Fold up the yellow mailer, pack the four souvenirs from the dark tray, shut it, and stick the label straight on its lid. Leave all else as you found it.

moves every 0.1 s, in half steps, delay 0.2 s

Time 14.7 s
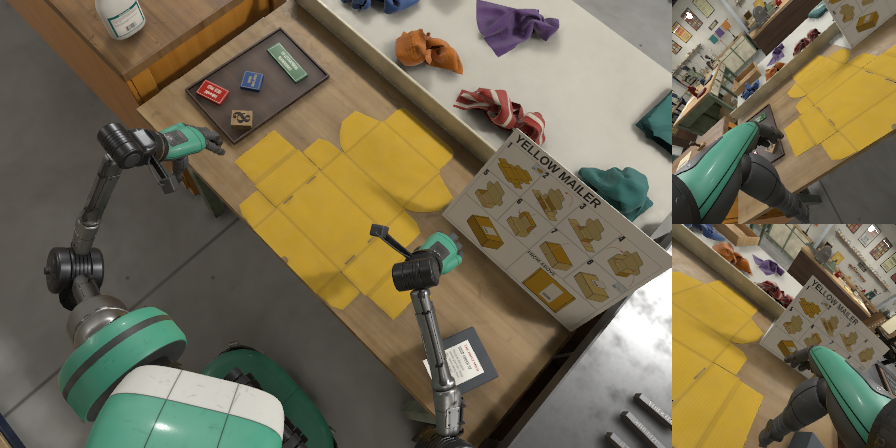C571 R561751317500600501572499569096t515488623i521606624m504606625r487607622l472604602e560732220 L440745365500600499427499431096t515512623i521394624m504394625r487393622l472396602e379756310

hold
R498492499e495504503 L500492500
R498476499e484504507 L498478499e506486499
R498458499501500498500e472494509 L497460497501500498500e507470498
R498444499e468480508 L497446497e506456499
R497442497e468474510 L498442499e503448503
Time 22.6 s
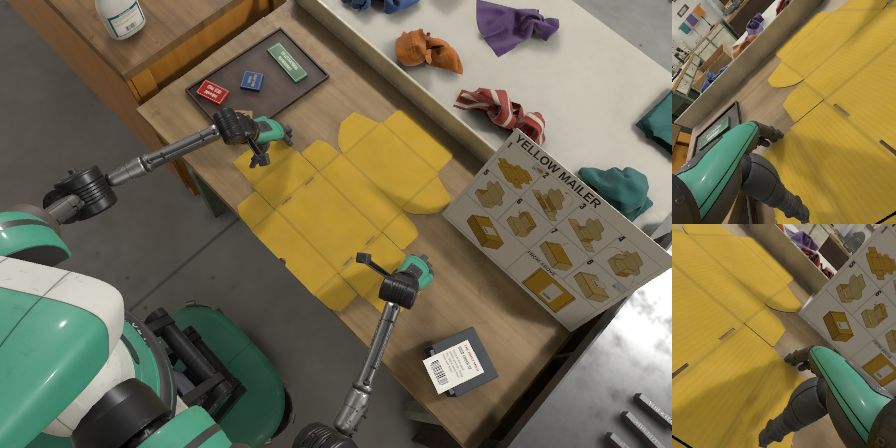C571 R555793315494600494565509575096t515488623i521606624m504610625r487607622l472604602e507744221 L473795397493600495423491437096t515512623i521394624m504391625r487393622l472396602e381748349

R458504460m500495501 L459502462
R458504460 L459502462
R456504459i500499500m500495501 L459502462
R457504457 L460502460i500501501m501504501
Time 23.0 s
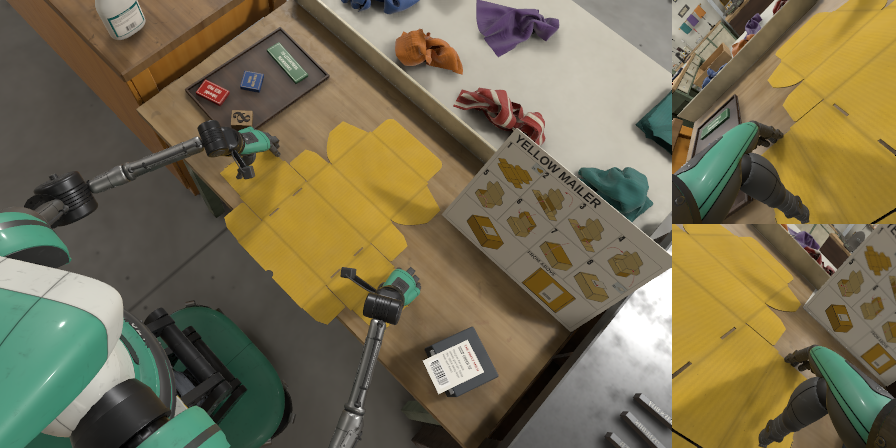C571 R547793307494600494565509575096t515488623i521606624m504608625r487607622l472604602e506745210 L465795389493600494423491437096t515512623i521394624m504393625r487393622l472396602e370750347

R457504457m500495501 L460502460
R459504462m500495501 L463502463
R472504474 L475502477
hold
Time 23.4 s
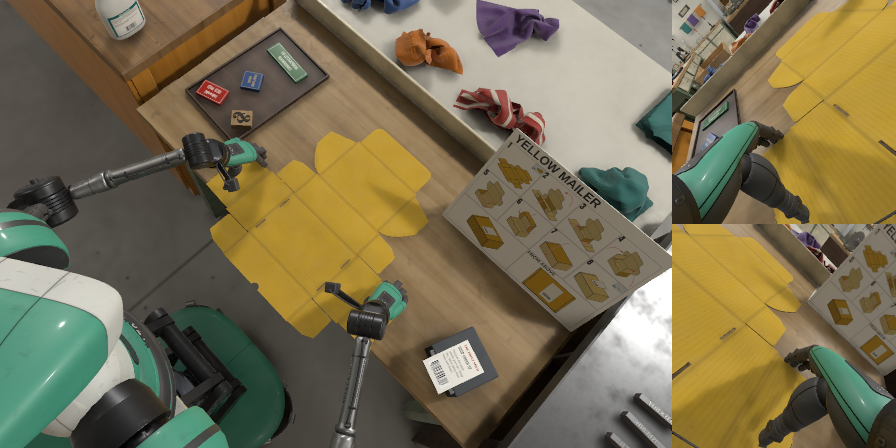C571 R538793299494600494565509575096t515488623i521605624m504607625r487607622l472604602e504744200 L457795382493600494423491437096t515512623i521395625m504394625r487393622l472396602e360751344

L498502499
Li500498499m500501500
R496500499t500502501i500493502m500498501r500497500l500498501 L502498501
R480476509499500502500t500508501i500491501m500499500r500492500l500494503 L513466513496498502500i500497499m499500500
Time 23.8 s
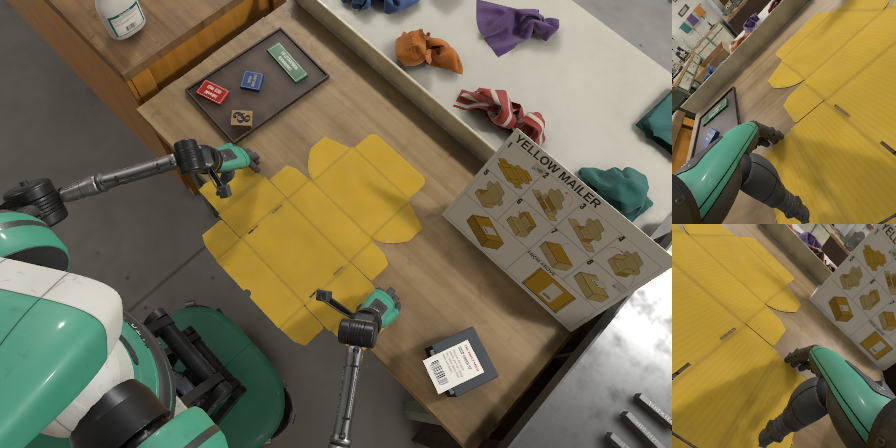C571 R535793296494600494565509575096t515488623i521605624m504606625r487607622l472604602e504744197 L454794379493600494423490437096t515512623i521396625m505395626r487393622l472396602e357750343

R461454525500502500500t500511501m500501500r500489500l500492504 L527436524490494500500
R438458545503504497500t500506501i500495500m500501500r500495500 L527436527474484491500m500498500
R416482558503506497500m500501500r500496500 L516462518455474486500i500499500
R404496567503504497500 L510480513446468484500
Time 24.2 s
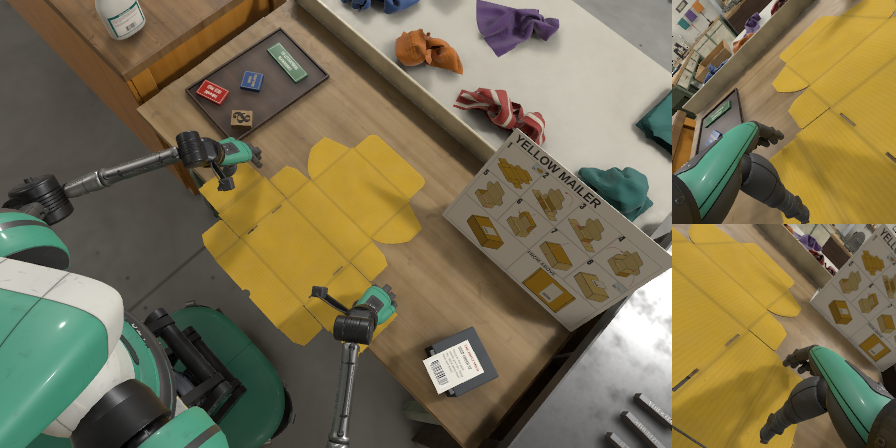C571 R531789298494600494566509575092t515494624i521596625m504605626r488599622l472599605e504744198 L457788381492599491424488436096t515512623i521395624m504395626r487393622l472396602e360749346

R402498570504504495500 L509482515443466485500
R403500568504504495500t500500499 L509484518443466485500
R403500568503504497500t500499500e469530573 L509484518443466485500
R404500567504504498500t500509501i500494500m500497500e468524574 L509486518444466483500
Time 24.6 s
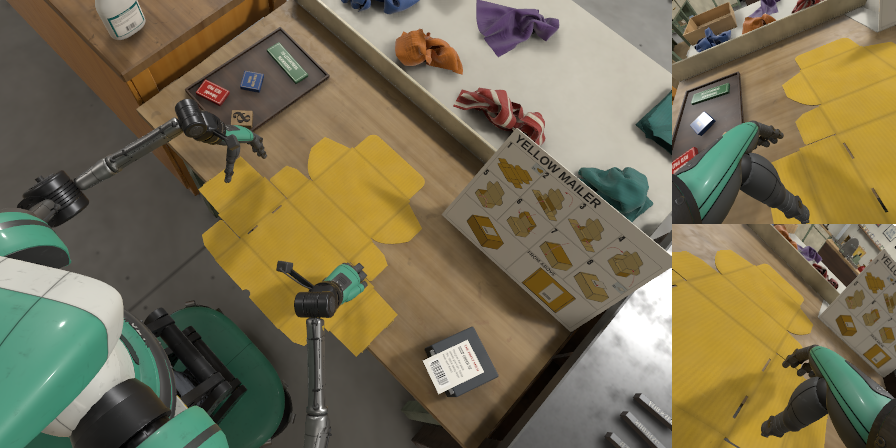C571 R513787311496600496568505573089t515497625i521595625m504606626r488595622l472596607e499752210 L460782383507590457436471428096t515512623i521394624m504394626r487393622l472396602e367750347

R406502565505504497500t500501500i500499500m500498500 L506488518446466484500
R410510560504504495500t500501499i500501500m500493500 L505490519445466486500
R420520554503504497500t500497499m500495500 L505490519443466485500
R451538535t500514501i500493501m500497500 L506494518443466485500
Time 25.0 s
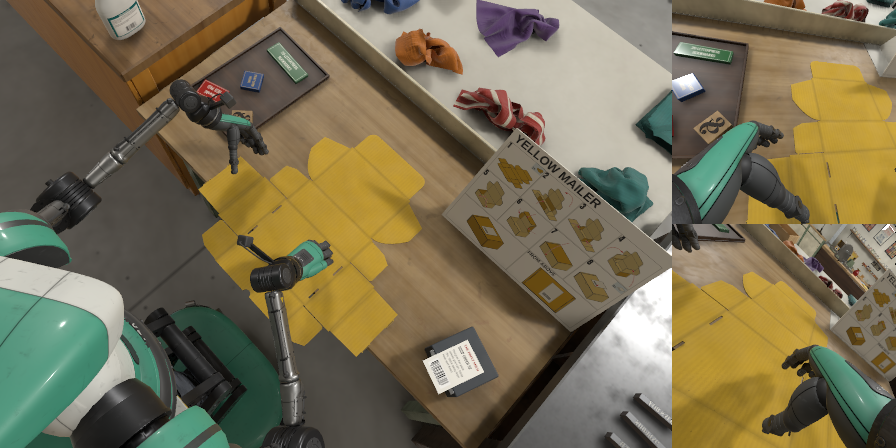C571 R494787324499600499571502571082t515501625i521591625m504604626r488595622l472596607e492757225 L463778386530565430449449431096t515512623i521394624m504394626r487393622l472396602e373751346

R481552513504500498500t500501500i500501500m500499500 L509498518446466484500
R497540497512500489500t500498500m500496500 L521508515449468492500
R498516490523500478500t500493499e501506464 L535516508454472499500
R494514488526500472500m500496500 L541518494470482502500
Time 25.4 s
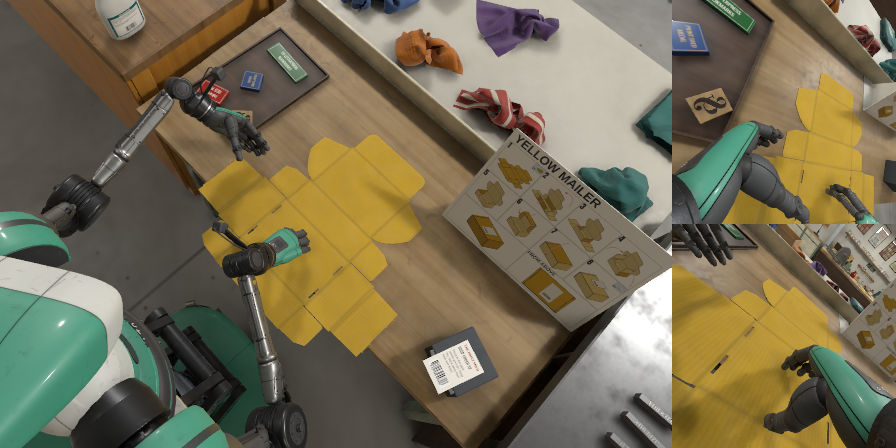C571 R483794332501600500572499569074t515506625i521590626m504600626r488595622l472596607e485760232 L465776389554529421458428445096t515512623i521394624m504394626r487393622l472396602e378752345

R494514488526500472500t500494499m500495500 L538516479487490503500
Rt500494499 L543514457
R499516494503500497500t500494499m500495501 L550510445
R504516498488500511500t500494499 L538506459
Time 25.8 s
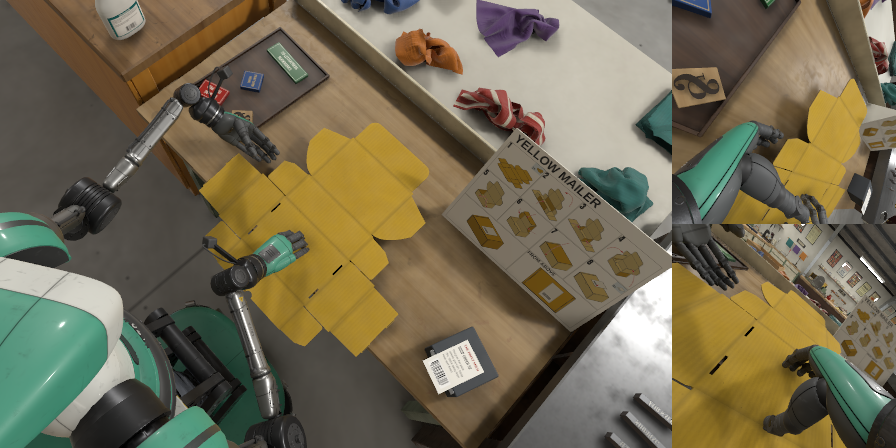C571 R483793332518597518570475567078t515503625i521594626m504597625r488595622l472596607e485761226 L473778389565512425465417456096t515512623i521394624m504394626r487393622l472396602e383753344

R507516501478500521500t500494499m500495501 L518504481
R509516502473500527500t500493500
R507516501470500530500t500493500 L501498498501502498500
R506516499470500530500m499496501 L497486485518514491500i500502501
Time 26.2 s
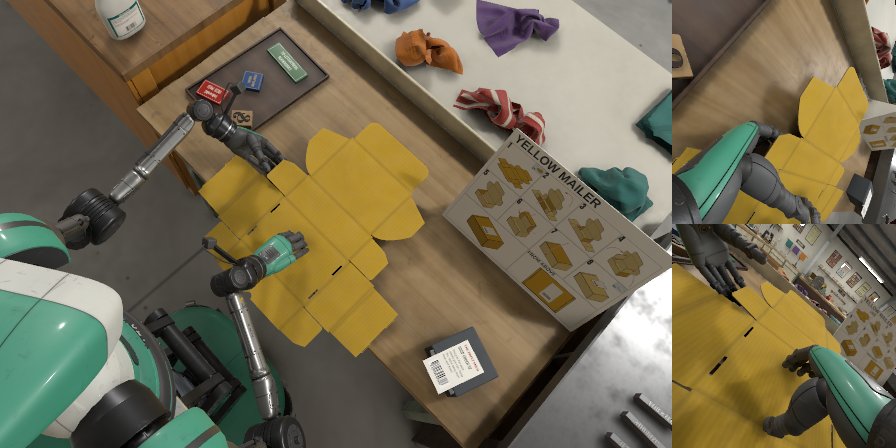C571 R483794332514598514571481568079t515501624i521594626m504596625r488595622l472596607e485761227 L480779380565512425465417456096t515512623i521393624m504394626r487393622l472396602e385756339

R504516498472500528500t500494499 L492474468534526484500
R501516496481500520500t500497499m499498501e506492521 L497474459544534481500
Rt500508501i500497500m500498501 L507482459544536484500i501503501
Rt501516502i500493501m500497501 L522494461544538487500i501503501
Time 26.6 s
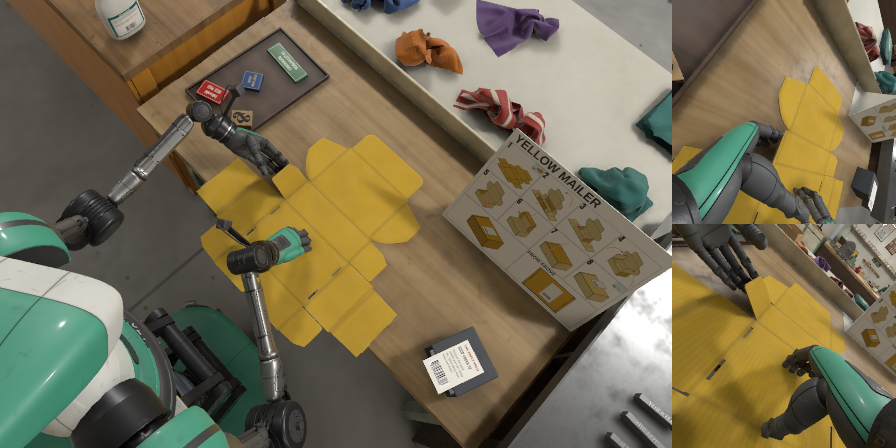C571 R483793333496600496572506569084t515495624i521595625m504593624r488595622l472596607e485760235 L479777377559518421457425451096t515512623i521392623m504394626r487393622l472396602e383757338

Rt500503500i501499500m500500501 L530502463544538490500
R499522492 L539510465545540493500
Rm500501501 L545516467544538497500
Rm500501502 L549524465542532503500i501497499
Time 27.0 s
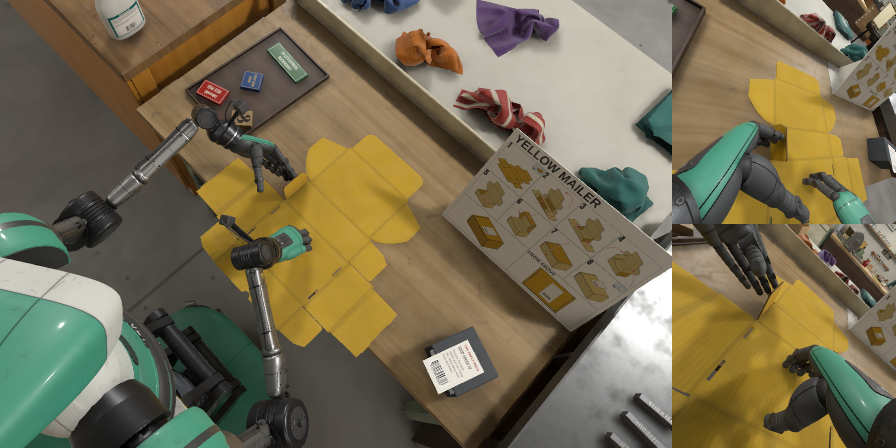C571 R484793333493600495572508569074t515505625i520595625m504593624r488595622l472596607e486759236 L481776369540539417436447444096t515512623i521397625m504394626r487393622l472396602e383757338

Ri501498501 L552530465538524508500i501495499
L552538462533516514500i500496499
Ri501497501 L541536469526508516500
Rm500501502 L499500502503498503500
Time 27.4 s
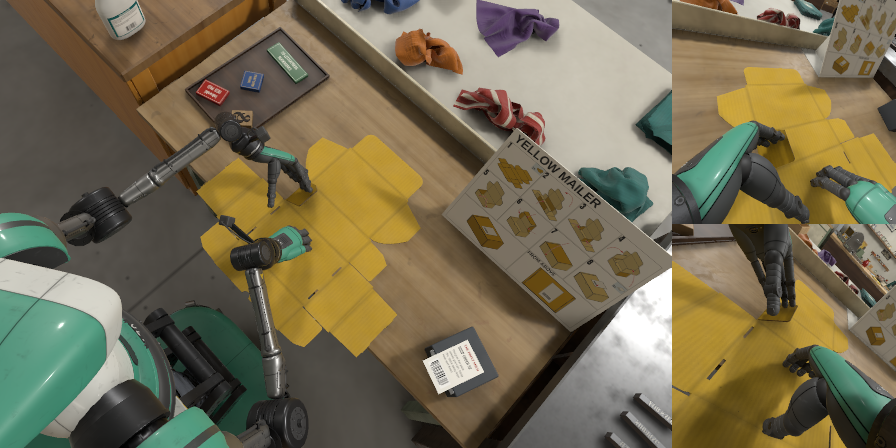C571 R483793333493600495572508569081t515499624i521596625m504594624r488595622l472596607e486759235 L489781362521563425424463447096t515512623i522397625m504394626r487393622l472396602e390754340

L451462538479490485500
Rm500501502 L417452567462484474500
Ri500497500m499501503 L409462573460484473500
L423478563469486478500
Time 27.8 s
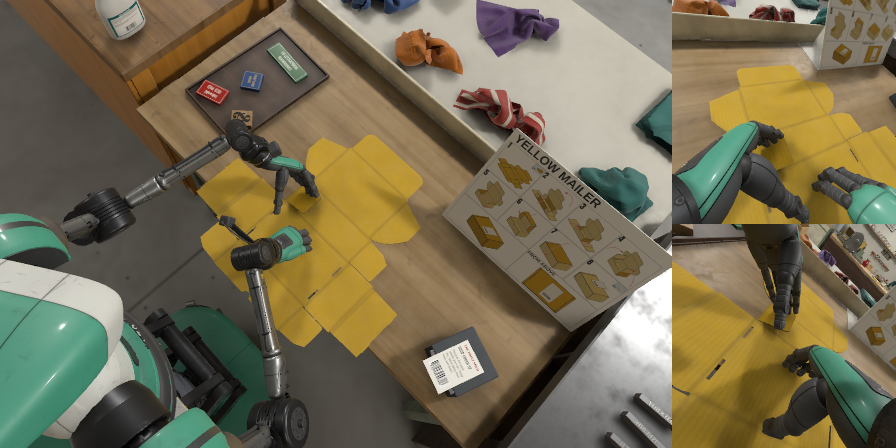C571 R484793333493600495572508569080t515499624i521595625m505594624r488595622l472596607e486759236 L490782361519566428424464446096t515512623i521394624m504394626r488393622l472396602e389754340

Ri500497500 L447486547477490484500
Ri500500501m500502503 L473494524
Ri500501500 L492498509494500498500
Ri500502499
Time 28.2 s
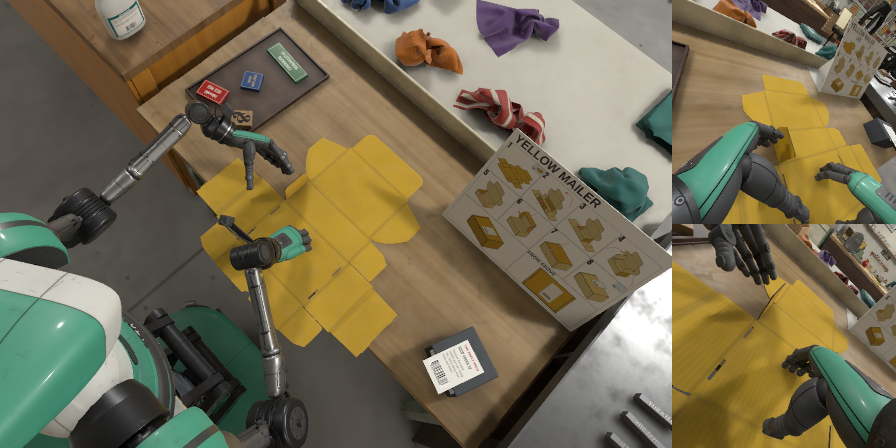C571 R483793333494600495572508569079t515499624i521592625m504594625r488595622l472596607e486759236 L475775373536545418423464447096t515512623i521395624m504394626r488393622l472396602e380756340

Ri500501499
Ri500501500m500502502
hold
L503502503
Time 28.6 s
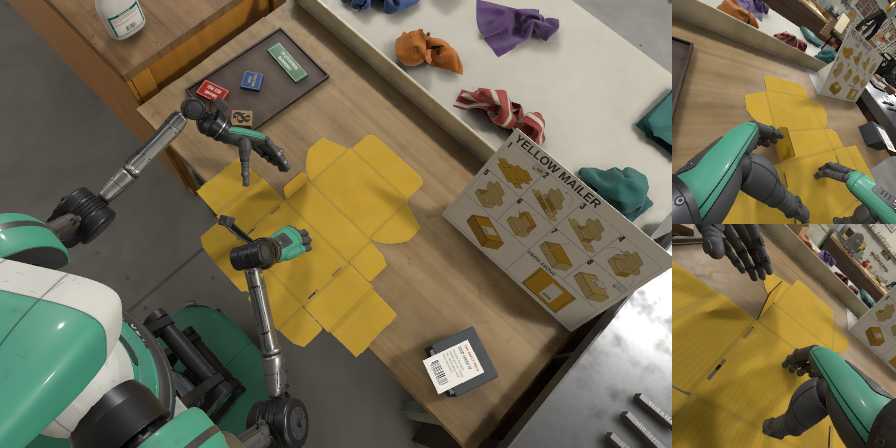C571 R483793333494600495572508569080t515499624i521594625m504594625r488595622l472596607e486759236 L474775374537543417423464447096t515512623i521395624m504394626r488393622l472396602e380756340

L505504504
hold
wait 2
R501512493m500503502 L459498477493488499500
R501498493492498506500 L416494455488478498500
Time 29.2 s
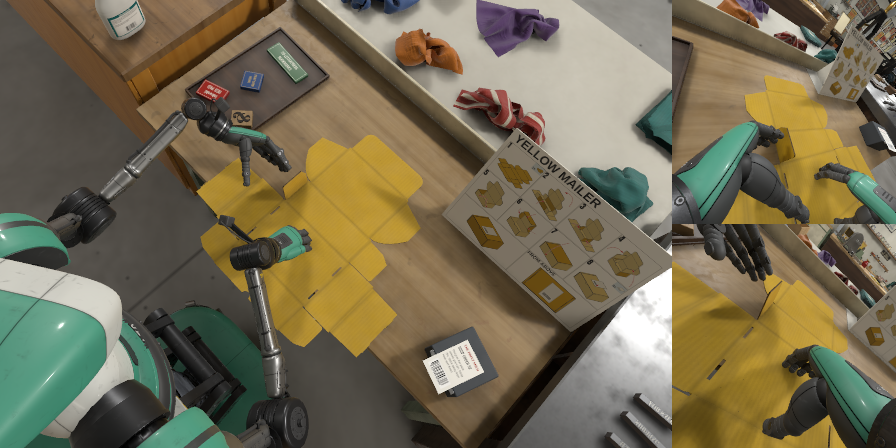C571 R483793333494600495572508569080t515499624i521594625m504594625r488595622l472596607e486759236 L474775374537543417423464447096t515512623i521395624m504394626r488393622l472396602e380756340

R502478494493496505500 L390492439486474499500
R507460495496488505500 L391488437484474497500
R514464499499468504500m500499499 L392490436481474498500
R518484500500446503500m500498498 L394494434481474498500
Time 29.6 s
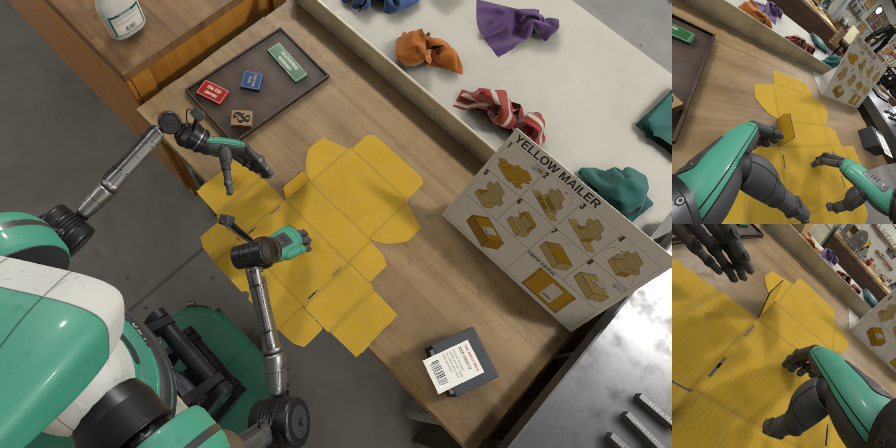C571 R483791332493599492571511570081t515499624i521594625m504597627r488595622l472596607e486759236 L461774367547537420430461440096t515512623i521395624m504394626r488393622l472396602e364761329

R523498501502434501500m500498498 L396500428481474498500
R524502499502432501500 L398508425483474499500
R524502499502432501500 L404518419483474499500e433460355
R526500500503432503500 L410526417481474498500e426434363
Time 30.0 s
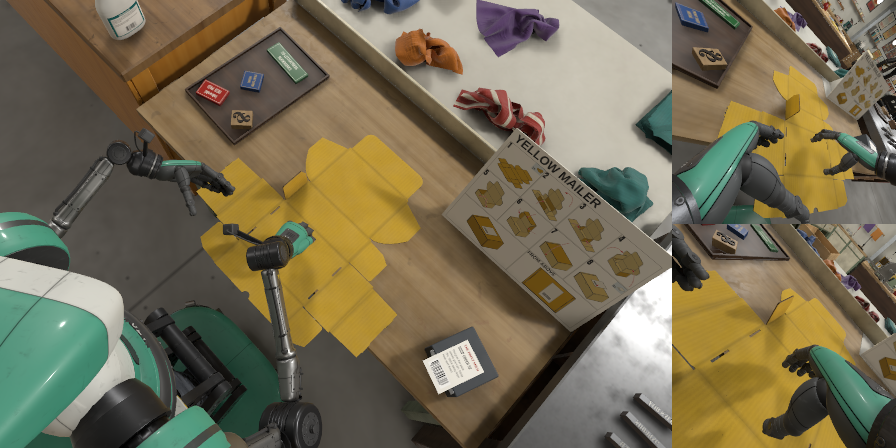C571 R487787332494599490545512589080t515499624i521594625m504595625r488595622l472596607e493755233 L441772354563527427442455433096t515512623i521395624m504394626r488393622l472396602e345762306

R526502500503434503500 L421534410481472498500e420408376
R526502500503434500500 L438542405481472498500e427392394
R524504499503432500500 L470554401484474497500e445400419
R524500499503432500500 L503560402487476500500e462420448
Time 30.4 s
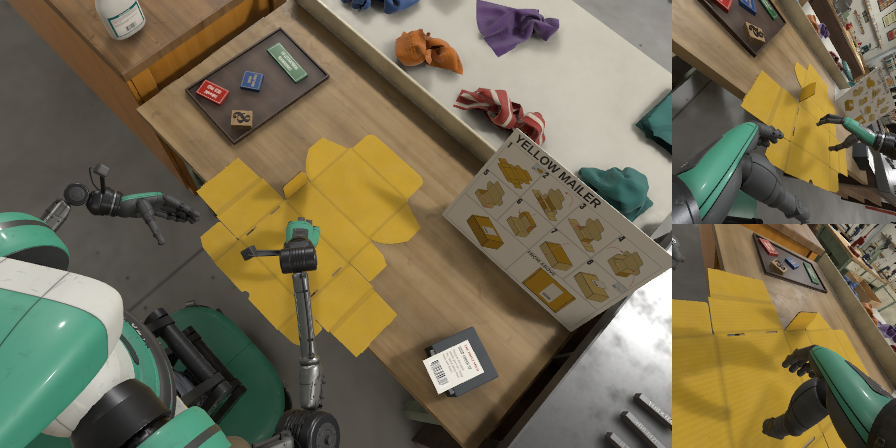C571 R492787332499599489499511599080t515499624i521594625m504595625r488595622l472596607e500750230 L423776338577518438455447428096t515512623i521395624m504394626r488393622l472396602e330749277

R524504499502432501500 L527566403487478503500e473446476
R523506501502434501500 L544562412487480503500e481472498
R517516501502448501500 L564548431489480501500e490502522
R513528500502464501500 L581530455490480502500e510530519
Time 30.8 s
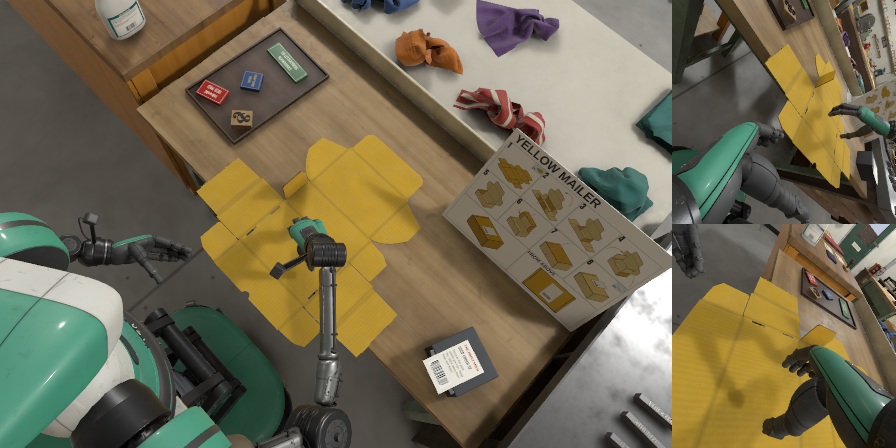C571 R497788332504600491453510588080t515499624i521594625m504595625r488595622l472596607e505745233 L422788318587512452468440427096t515512623i521395624m504394626r488393622l472396602e321733265

R508540499502482501500 L594514473490482502500e542550490
R503546500500492500500 L596504483492484504500e571552457
R500534497 L580488488493488502500e569536450
Rm499502501 L559468494496492502500e549518462
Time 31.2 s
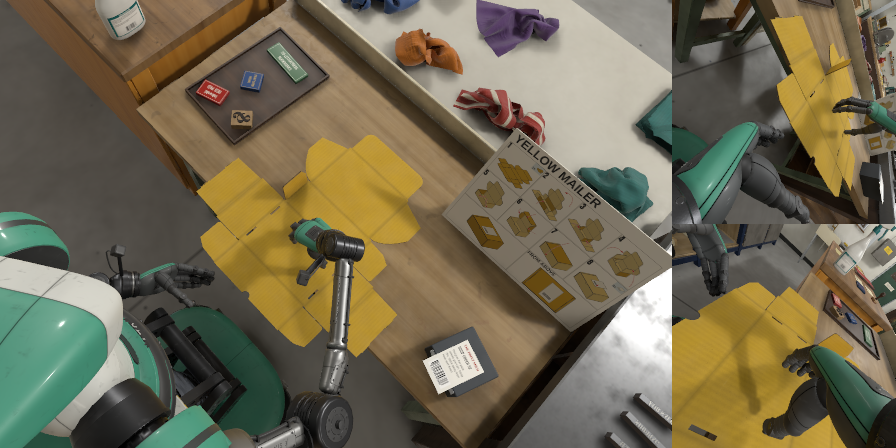C571 R500793333505600494431508572080t515499624i521594625m504595625r488595622l472596607e505743238 L438794308593509463478434428096t515512623i521395624m504394626r488393622l472396602e323737267

R501528496 L538450508499500502500e521510486
L526434521499506502500e504512508
Rm500502502 L526430531500508500500i501500500e499524533
Ri500501500m500503502 L537434540498508499500e504542555
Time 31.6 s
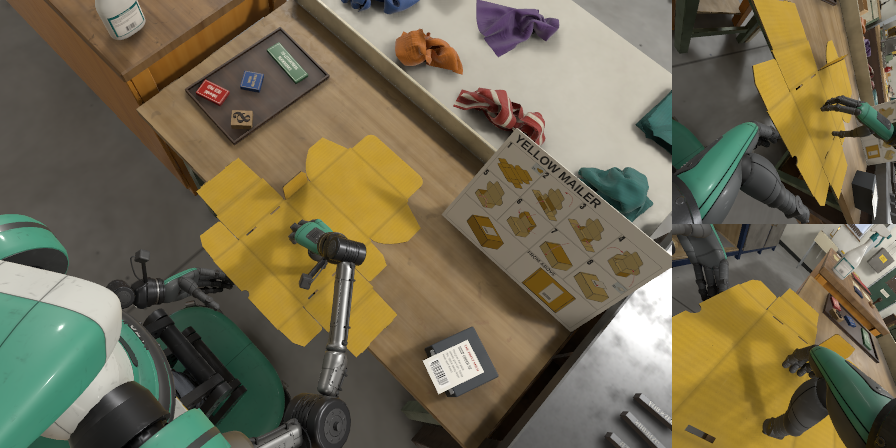C571 R500794333504600497430505571079t515499624i521594625m504593624r488595622l472596607e504744238 L451789306594509468483431429096t515512623i520394624m504394626r488393622l472396602e334742259

Rm500504502 L548444552490508500500i503499500e519560575
Ri500502500 L555456563483504502500e534570592
Rm500505502 L560474569480502502500e542570609
L561494570479502501500e545560616
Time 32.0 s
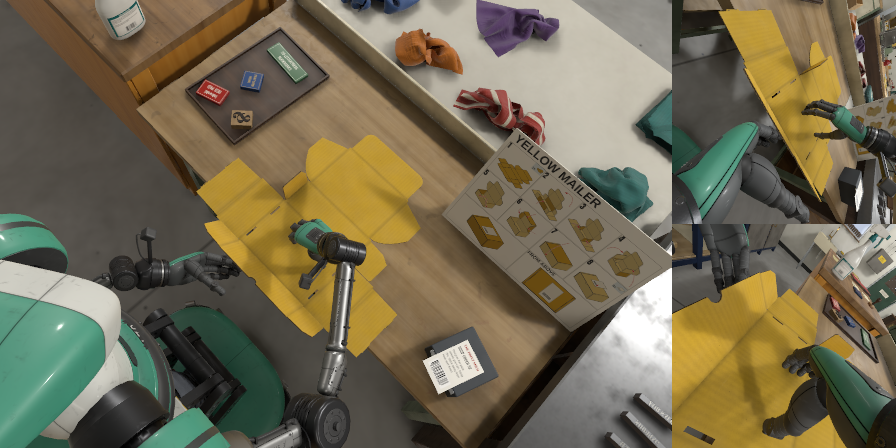C571 R499793333504600497430504571079t515499624i521593625m504592625r488595622l472596607e504744238 L457776312593508463480429433096t515512623i518395624m504394626r488393622l472396602e335749268

L558514571479502501500i505499500e550546600
Ri500502500m499506502 L544524559483502502500i505498500e544530569
L495504519500502500500i505497499e493498518
Ri500503500m499507502 L442482479517502498500i503496499e433464474
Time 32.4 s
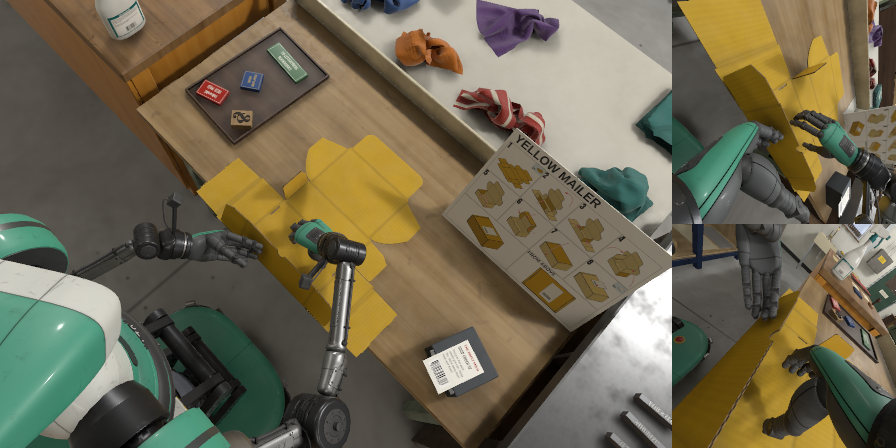C571 R499793333504600498430504571079t515499624i521593626m504592625r488595622l472596607e504744237 L468774325592504461480419445096t515512623i520397625m504394626r488393622l472396602e344761289

L409488470518498500500i502494498m500497499e401436453
L396506485509492505500m500499500e400422455
Ri500502499m500507502 L397524512500488510500i500496499e414424469
L408532534493486512500i498499499e442442479
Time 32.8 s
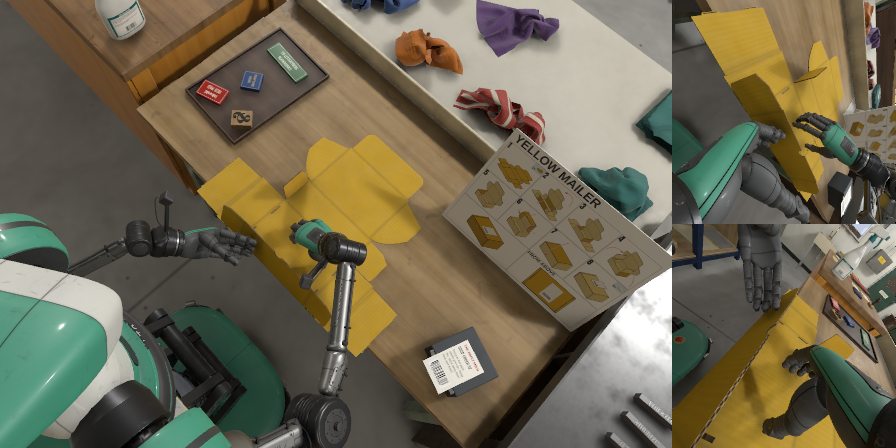C571 R500793333503600498430504571080t515499624i521594626m504593625r488595622l472596607e504744237 L460773324592506462481421441096t515512623i524395625m504394626r488393622l472396602e336756287

L438532563489488514500i497501501e478482505
Ri500499500m500508502 L472524583489492514500
L511508581498498509500i499500500
Rm500509502 L536496563507506503500
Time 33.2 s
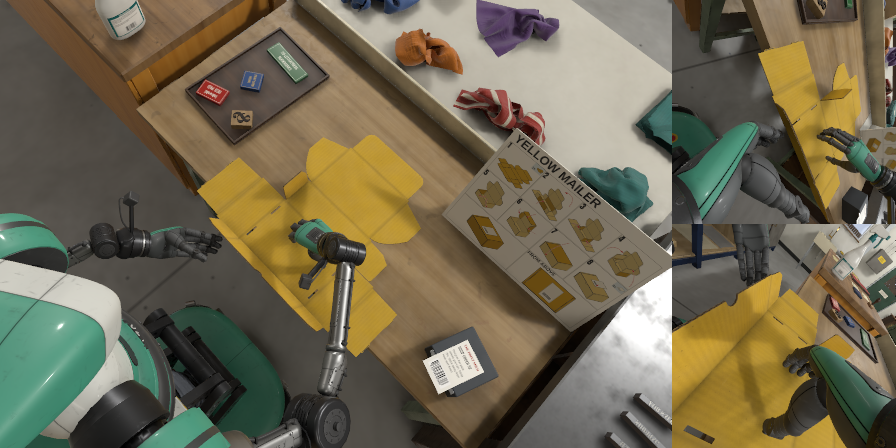C571 R500794333504600498430504571080t515499624i521596625m504593625r488595622l472596607e504744237 L442779329595512470493418443096t515512623i522394624m504393626r488393622l472396602e324746283

Rm499510503 L550494543521520496500
L551496529532530495500
L545496514540538492500
Rm499511502 L540496502543544488500
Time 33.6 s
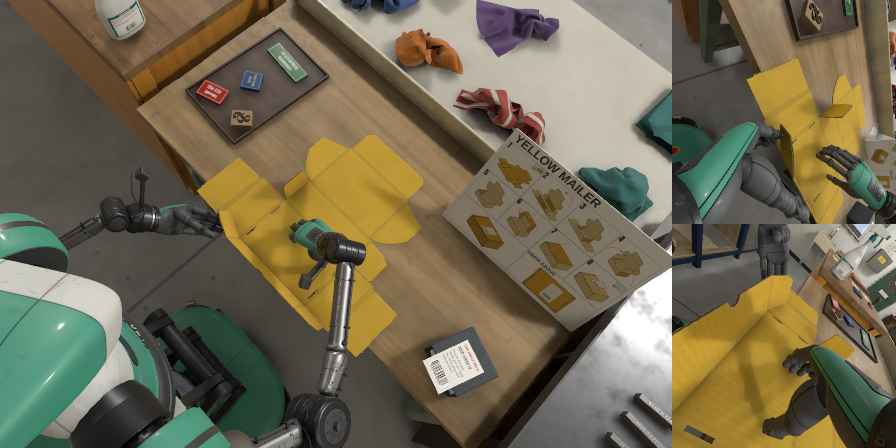C571 R500793333504600498430504571080t515499624i521595625m504593625r488595622l472596607e504744237 L447779342593516466492421440096t515512623i521395624m504393626r488393622l472396602e329753296

L532498490543548486500
L527500483543548486500
Rm499512502 L519504477543548486500
L513508477543550486500
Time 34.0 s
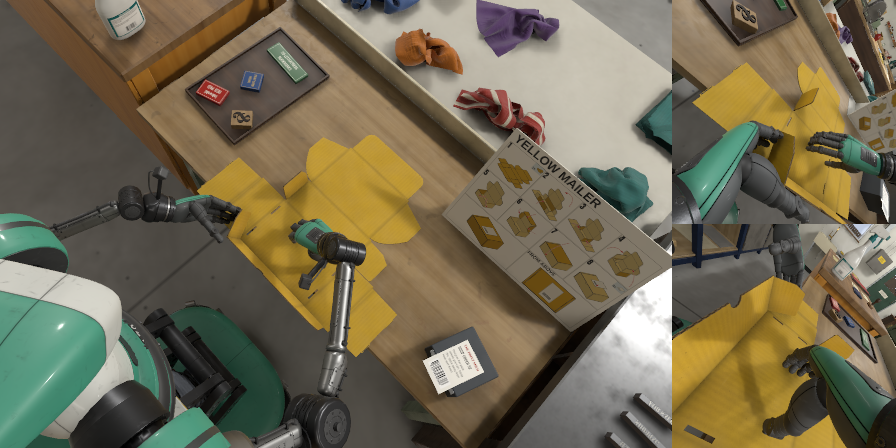C571 R500793333504600498430504571079t515499624i521595625m504593625r488595622l472596607e504744237 L454779341581523446466443426096t515512623i521394624m504393626r488393622l472396602e330752312

L507510475541550487500
Rm499513501 L501512473541550487500
L498514470541550487500
L494514469541550487500m500501499
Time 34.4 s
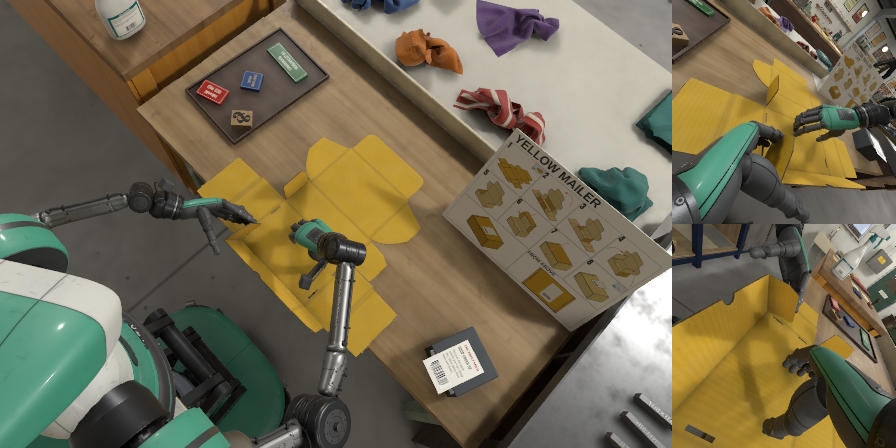C571 R500793333504600498430504571080t515499624i521595625m504593625r488595622l472596607e504744237 L456781336562535429436470429096t515512623i521394624m504393626r488393622l472396602e331748324

Rm499513501 L490510468543548491500
Rm499513501 L482510465545548493500
Rm499514501 L475514464545546493500
L471518463538544492500
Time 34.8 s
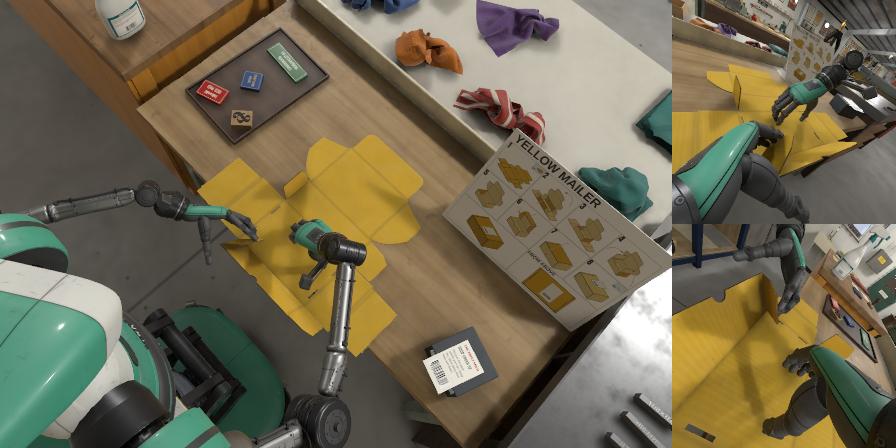C571 R500793333504600498430504571080t515499624i521595625m504594625r488595622l472596607e505744237 L453784329540552425413494450096t515512623i521394624m504393625r488393622l472396602e333747329

L479514478522528495500m500501501
Lm500502501
L500502500500502500500
hold
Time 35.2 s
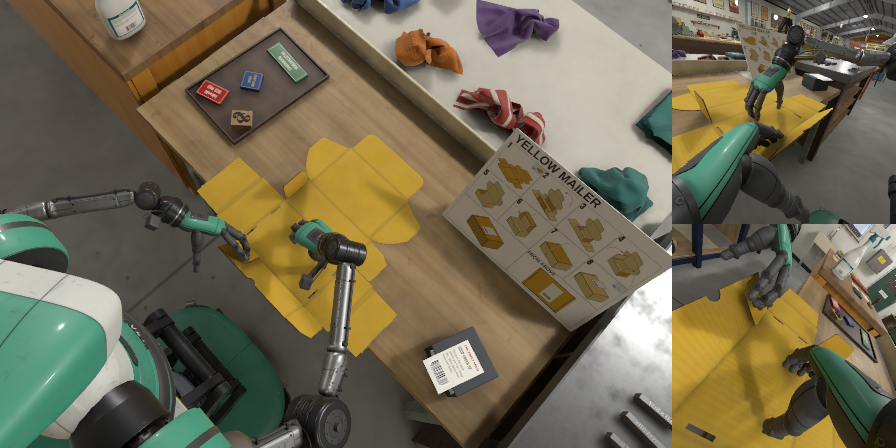C571 R500793333504600498430504571080t515499624i521595625m504594625r488595622l472596607e505744237 L448787322523570432403509477096t515512623i521394624m504393625r487393622l472396602e332745331

hold
Rm499514501
L509494518495490506500
L523476547486472517500m500502501
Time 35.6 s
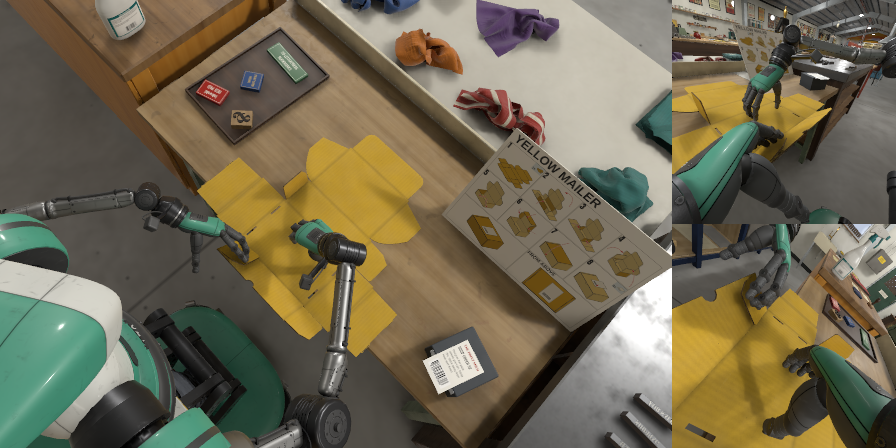C571 R500793333504600498430504571080t515499624i521595625m504594625r488595622l472596607e505744237 L447787322522570432403509478096t515512623i521394624m504393625r487393622l472396602e332745331

Rm499515501 L529456575477458528500
L520444589473450533500e508480535
R501508496t500496500i500504500m499519500r500504500l500503499 L516438585486456533500t500496501i500505501m500504499r500505500l500503502e511476540
R505464491t500490500i500509500m498525499r500510500l500507497 L526434573509470533500t500490501i500510501m500509499r500511500l500508504e534478553
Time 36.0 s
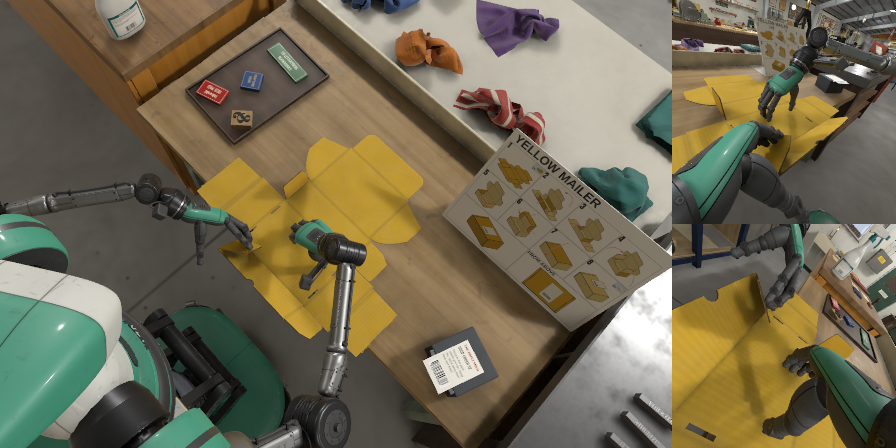C571 R500793333504600498430504571080t515499624i521595625m504594625r488595622l472596607e505744237 L451782329526567430408496462096t515512623i521394624m504395626r487393622l472396602e334743335

R510428485492506501500t500489499i500510499m499526497r500510500l500508496 L545434552529484534500t500488501i500512501m500511500r500512500l500509504e569492564
R520412472494516508500m500504499r500507500 L562444522543492535500t500494500i500505500m500505500r500505500l501508504e607510561
R525436453492528519500m501491501 L576460489551498536500t500495500i500504500m500505500r500505500e640524550
R530458442493540531500m501488502 L588474461555502537500t500492501i500504500m500502500l500502501
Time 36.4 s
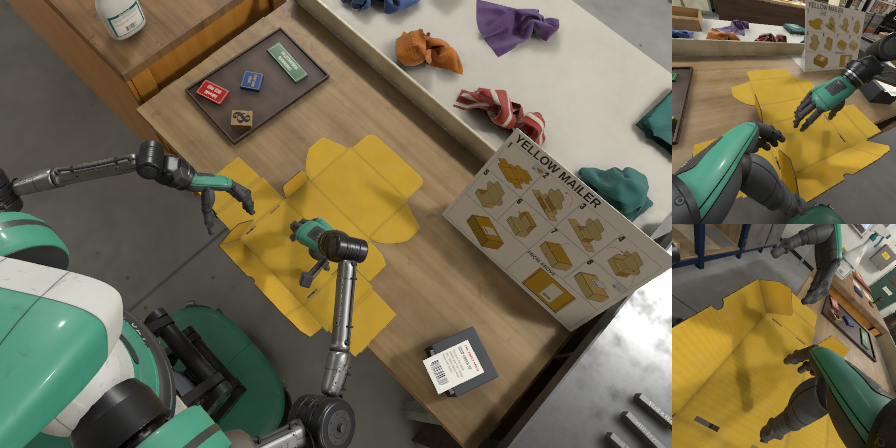C571 R501786331504600495431507572096t515490624i521604625m503618624r487604622l472602604e507742236 L456770345525575439422478441084t515503624i521404626m504403625r488403622l472403606e341740345

R530478434491550539500m501492501 L594490445555502537500t500498500i500501500r500501500
R530488432490554541500 L590506440553502536500t500493500i500503500m500502500r500501500
R526488433492552542500 L577530444544502528500t500502500i499500500m500501500
R525486435492552542500 L556564453524502515500t500502500m500501500
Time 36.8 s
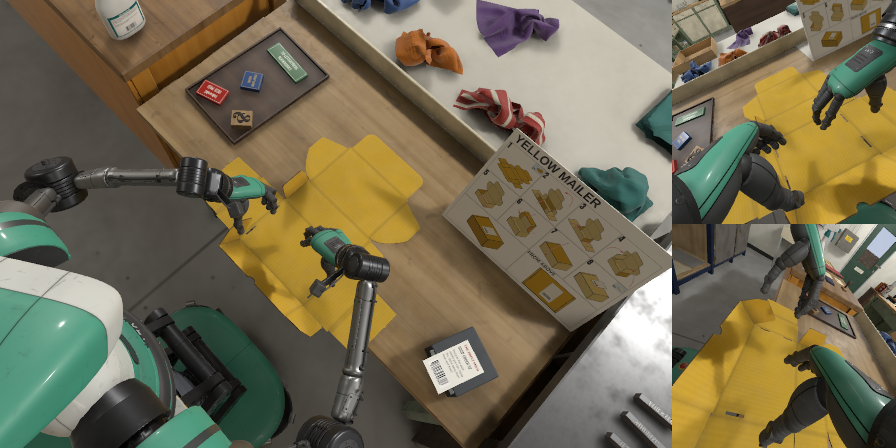C571 R506776320483598492451499587096t515488623i521604625m504608626r487607622l472604602e510741224 L472765340503596471427482434073t515496625i521409626m504407625r488407622l472407608e373744353

R523484436492552542500 L536588465i500499500
R521482440490552541500 L520590478500500500500
R520482441490552541500 L510582488
R518482443490552541500 L504572495
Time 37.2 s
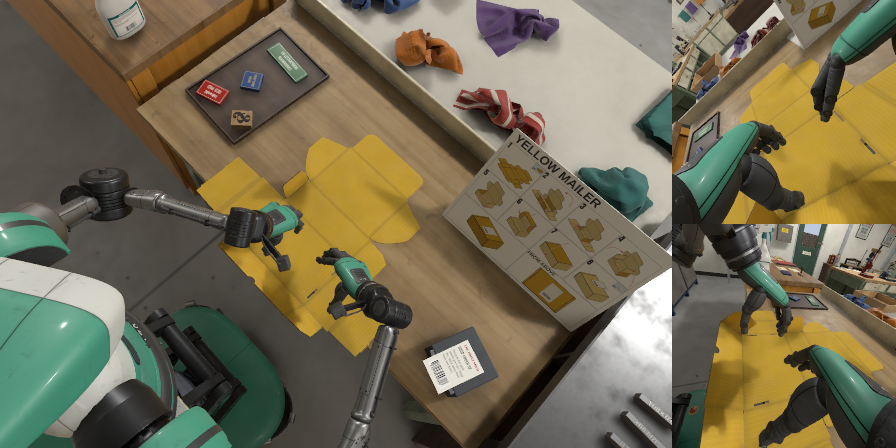C571 R510773307453588498488495599096t515488623i521604625m504607626r487607622l472605602e508742207 L484776331490599491429486431073t515497625i521409626m504408625r488408622l472407608e393747348

R515484443492554542500 L501566498
R509486445492552542500 L499562502e487510494
R500490446492552542500 L497552500e490506497
R493498448492552542500 L496532499
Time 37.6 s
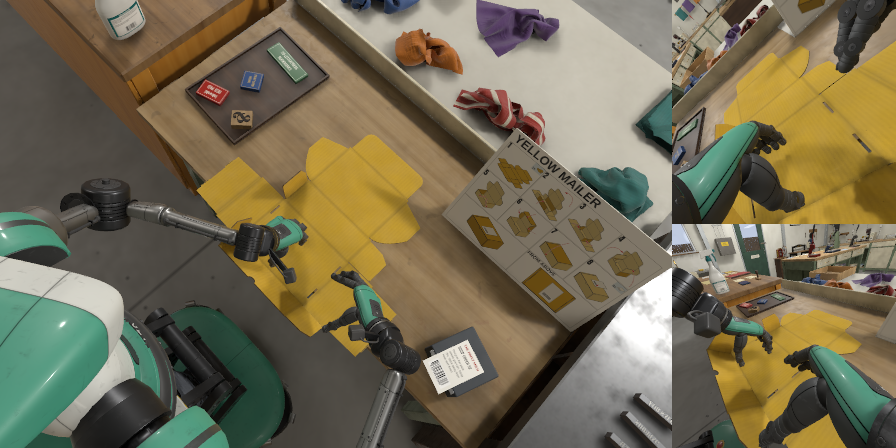C571 R513769296432572516526503597096t515488623i521604625m504607626r487607622l472605602e504739189 L486791330490599491429486431074t515497625i521409626m504409625r488408622l472407608e392751344

R488506449492552542500
R484514451492552542500 Li501497500m501497501
R478518451492552542500
R474520450490552544500 Li501496500m501496501
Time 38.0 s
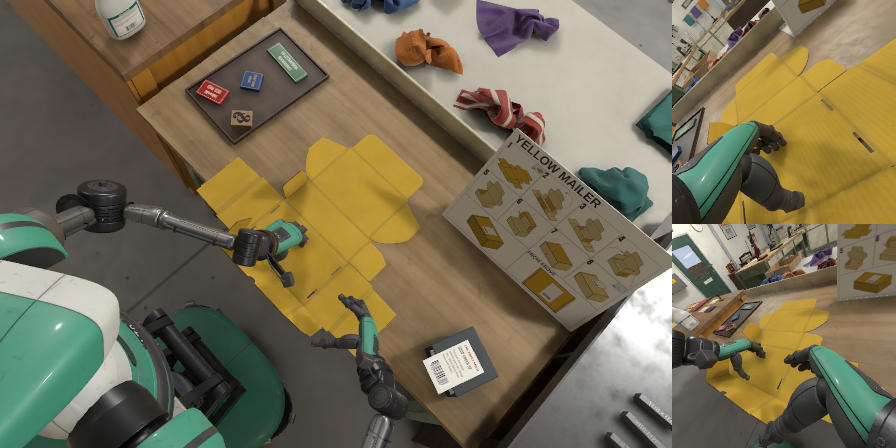C571 R512767285424551540556520580096t515488623i521604625m504607626r487607622l472605602e497731172 L487794330494600493428490431072t515497625i520411625m504411625r488408622l472407608e390751344

R473522454490552544500 Li501495500m501495501
R470524460492552542500 Li501494500
R467528471492552542500e420498466 L496528499m501494502
R463530483492552542500e407522478
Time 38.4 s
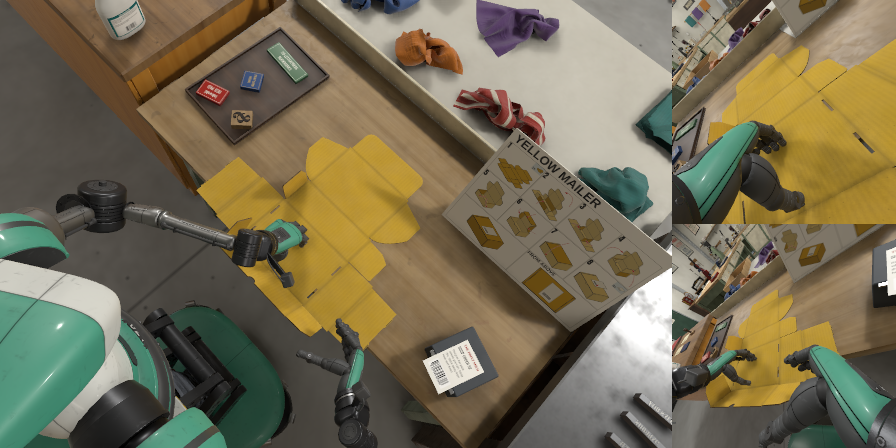C571 R507769276432533565572543554096t515488623i521604625m504607626r487607622l472605602e484724158 L487794330494600493428491431071t515497625i521411625m504411624r488408622l472407608e390751344

R459534493492552542500e390544493 Li501493500m501494502
R457536499490552544500e385550505 Lm501493502
R459534513491548539500e393554521
R464532535493538533500 Li501493500
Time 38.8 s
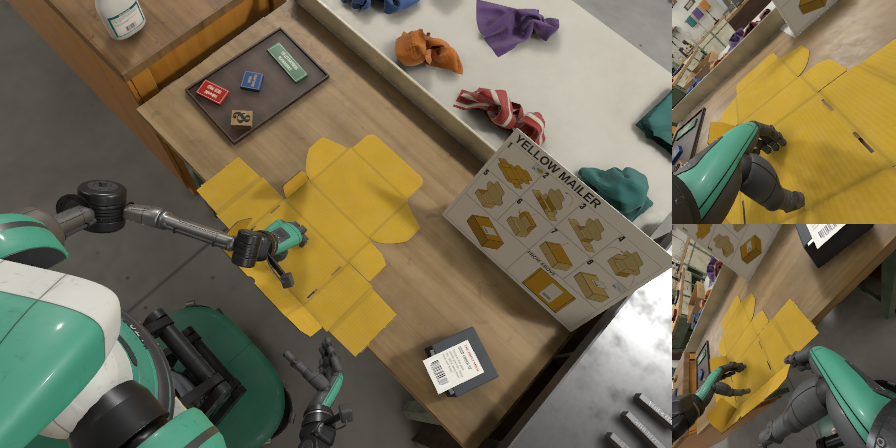C571 R500775272452520586571567524096t515488623i521604625m504607626r487607622l472605602e465727153 L486794330494600494428491431072t515497625i521411625m504410625r488408622l472407608e390751344

R480518559495526525500 Li501493500m501493502
R508500569 Li501492500
R533486568497500500500 Li501492499
R543488561499488489500
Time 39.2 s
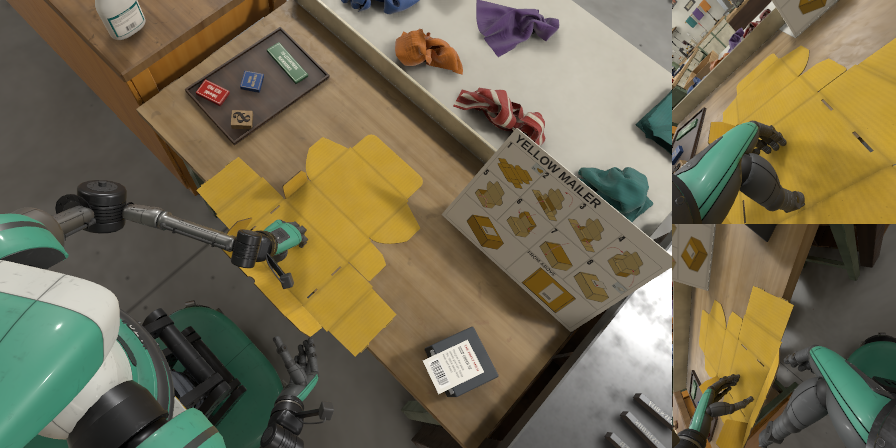C571 R493780278474515595556583503096t515488623i521604625m504607626r487607622l472605602e447740160 L486794329494600494428491431072t515497625i521410626m504410625r488408622l472407608e390751344

R540496553501478477500i501503499 Lm501493501
R529498547504468467500 Lm501492501
R516498541508462462500 Li501492499
R501498537510458459500i501502499
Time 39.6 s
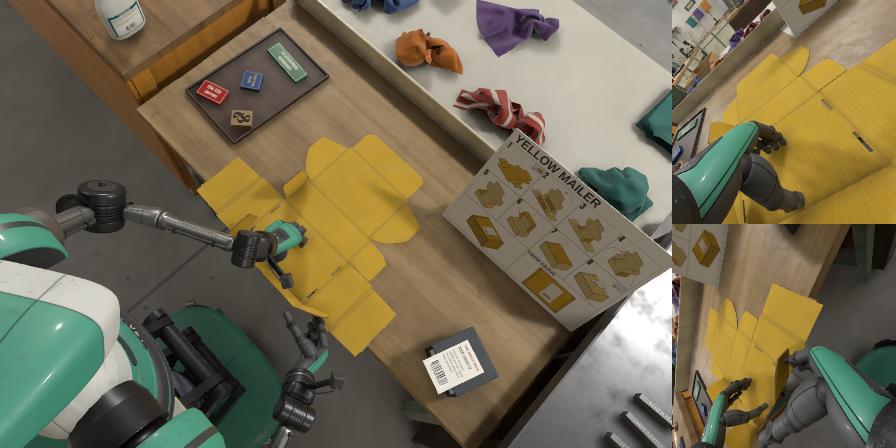C571 R499778290469517594561579506096t515488623i520604625m504607626r487607622l472605602e456750169 L486794329494600494428491431073t515497625i521409626m504410625r488408622l472407608e390751344

R490500531511454458500 Li501494499
R484502526513454459500 Lm501491502
R484504520512454460500i502503499 Li501496499
R481508513512454460500 Li501497499m501490502
